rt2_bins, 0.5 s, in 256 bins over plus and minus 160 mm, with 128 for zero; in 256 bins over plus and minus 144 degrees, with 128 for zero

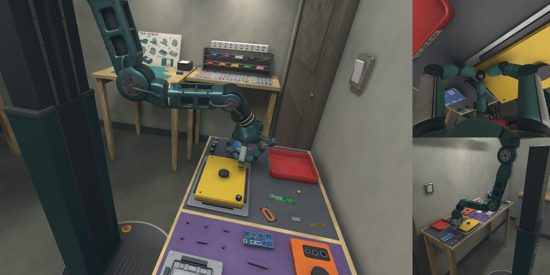R 476 96 870, 0 1 -100, -90 -44 0, 25, tips 0 -21 137, 18 10 136, -18 11 137. Base. Camera 463 -559 1305, -16 86 -48, 98 21 6

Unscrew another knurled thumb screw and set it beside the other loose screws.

0 128 128 128 128 128 128 233 128 134 128 124 126 128 133 125 128 128 128 128
